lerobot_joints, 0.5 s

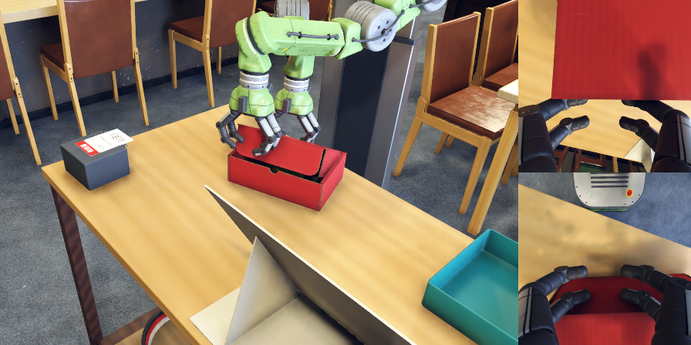R joints -29 -26 45 81 138 118 79, 384 -40 42, 8 1 -100, -1 100 1, 41, tips 19 -29 131, 18 28 131, -18 29 130, -18 -28 130. L joints -28 25 27 49 137 117 80, 577 -54 116, 12 1 -99, -2 100 0, 42, tips 18 28 130, 18 -29 130, -18 -28 130, -18 29 131. Torso joints 767. Base. Camera 1378 396 672, -74 -38 -56, -48 87 4
{"right_j1.pos": -29.1, "right_j2.pos": -26.0, "right_j3.pos": 45.2, "right_j4.pos": 80.8, "right_j5.pos": 138.4, "right_j6.pos": 117.6, "right_j7.pos": 78.6, "right_grip.pos": 33, "right_thumb_x.pos": 18.5, "right_thumb_y.pos": -28.9, "right_thumb_z.pos": 130.6, "right_index_x.pos": 18.4, "right_index_y.pos": 28.5, "right_index_z.pos": 130.6, "right_middle_x.pos": -18.4, "right_middle_y.pos": 29.4, "right_middle_z.pos": 130.4, "right_ring_x.pos": -18.4, "right_ring_y.pos": -28.5, "right_ring_z.pos": 130.5, "left_j1.pos": -28.4, "left_j2.pos": 24.5, "left_j3.pos": 27.4, "left_j4.pos": 48.9, "left_j5.pos": 137.4, "left_j6.pos": 116.7, "left_j7.pos": 79.9, "left_grip.pos": 33, "left_thumb_x.pos": 18.4, "left_thumb_y.pos": 28.4, "left_thumb_z.pos": 130.4, "left_index_x.pos": 18.4, "left_index_y.pos": -29.1, "left_index_z.pos": 130.5, "left_middle_x.pos": -18.4, "left_middle_y.pos": -28.4, "left_middle_z.pos": 130.5, "left_ring_x.pos": -18.4, "left_ring_y.pos": 28.7, "left_ring_z.pos": 130.6, "t1.pos": 766.6, "forward.pos": 0.0, "left.pos": 0.0, "turn_left.pos": 0.0}

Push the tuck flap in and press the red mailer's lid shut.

{"right_j1.pos": -29.0, "right_j2.pos": -25.8, "right_j3.pos": 45.2, "right_j4.pos": 80.6, "right_j5.pos": 138.3, "right_j6.pos": 117.9, "right_j7.pos": 78.7, "right_grip.pos": 33, "right_thumb_x.pos": 18.5, "right_thumb_y.pos": -28.9, "right_thumb_z.pos": 130.6, "right_index_x.pos": 18.4, "right_index_y.pos": 28.9, "right_index_z.pos": 130.8, "right_middle_x.pos": -18.4, "right_middle_y.pos": 27.1, "right_middle_z.pos": 130.6, "right_ring_x.pos": -18.4, "right_ring_y.pos": -28.5, "right_ring_z.pos": 130.7, "left_j1.pos": -28.3, "left_j2.pos": 24.6, "left_j3.pos": 27.3, "left_j4.pos": 48.8, "left_j5.pos": 137.5, "left_j6.pos": 116.6, "left_j7.pos": 79.6, "left_grip.pos": 32, "left_thumb_x.pos": 18.4, "left_thumb_y.pos": 28.9, "left_thumb_z.pos": 130.5, "left_index_x.pos": 18.4, "left_index_y.pos": -27.1, "left_index_z.pos": 131.5, "left_middle_x.pos": -18.4, "left_middle_y.pos": -28.7, "left_middle_z.pos": 130.5, "left_ring_x.pos": -18.4, "left_ring_y.pos": 28.6, "left_ring_z.pos": 130.7, "t1.pos": 766.4, "forward.pos": 0.1, "left.pos": 0.0, "turn_left.pos": 0.0}
